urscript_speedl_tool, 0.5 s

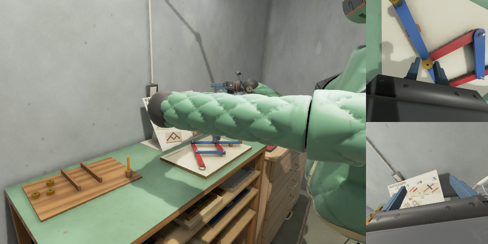R 202 163 1365, -92 7 40, 40 23 89, 110. L 180 407 1099, 0 100 -1, -59 -1 -81, 34. Camera 1345, 0 28 96, 100 0 0

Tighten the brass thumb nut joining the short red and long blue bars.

speedl(in_tool([0.000, 0.000, 0.000, 0.00, 0.00, 0.00]), a=5) # right
rq_move(0) # right
speedl(in_tool([0.001, 0.001, -0.001, 0.01, 0.01, -2.08]), a=5) # left
rq_move(176) # left
